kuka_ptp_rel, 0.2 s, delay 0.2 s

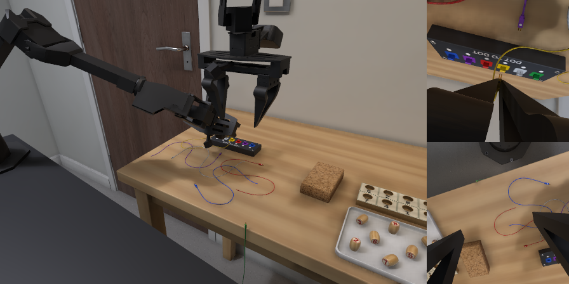R joints 51 18 75 0 88 50, 341 -122 206, -1 -2 -100, -3 100 -1, 66. L joints 56 48 68 -59 50 92, 520 36 59, 78 3 -63, -3 100 0, 3. Camera -28 -357 383, 69 55 -46, 61 -79 -2

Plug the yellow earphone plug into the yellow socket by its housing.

L: PTP_REL {A1 -0.98, A2 1.38, A3 -2.66, A4 1.44, A5 0.35, A6 -1.96}
L: GRIP(0.0)
